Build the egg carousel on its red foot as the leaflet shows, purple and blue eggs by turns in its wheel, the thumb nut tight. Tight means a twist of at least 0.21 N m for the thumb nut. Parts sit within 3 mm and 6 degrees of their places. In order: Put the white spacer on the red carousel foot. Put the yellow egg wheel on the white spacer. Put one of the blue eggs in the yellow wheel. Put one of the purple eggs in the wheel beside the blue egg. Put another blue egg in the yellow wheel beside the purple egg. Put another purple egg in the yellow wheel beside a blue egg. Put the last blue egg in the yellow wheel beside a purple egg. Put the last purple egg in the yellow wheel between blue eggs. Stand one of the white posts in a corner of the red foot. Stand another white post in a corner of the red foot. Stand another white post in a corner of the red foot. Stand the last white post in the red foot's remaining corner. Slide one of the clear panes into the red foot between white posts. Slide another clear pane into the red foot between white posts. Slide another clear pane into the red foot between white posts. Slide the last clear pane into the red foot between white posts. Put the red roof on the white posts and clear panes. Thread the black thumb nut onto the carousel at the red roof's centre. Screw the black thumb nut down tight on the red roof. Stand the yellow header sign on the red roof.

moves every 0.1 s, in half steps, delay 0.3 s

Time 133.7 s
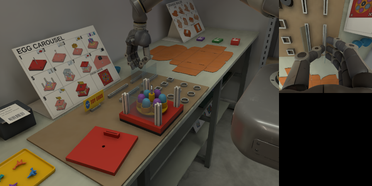C529 R493605515492600506419490557001t500487677i530510679m500511678r470511679e549501435

R514406459498456496500t500518492i500491497m500495497r500492497
R522414435498448496500t500516493m500494497
R527430414498440498500
R530448400498436498500
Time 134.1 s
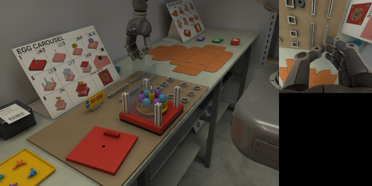C529 R494590512492600505410490542000t500488676i530510678m500510678r470510678e552493433

R534464394498434498500
R535476390496434498500
R535484388496434498500
R535488388496434498500e552450459
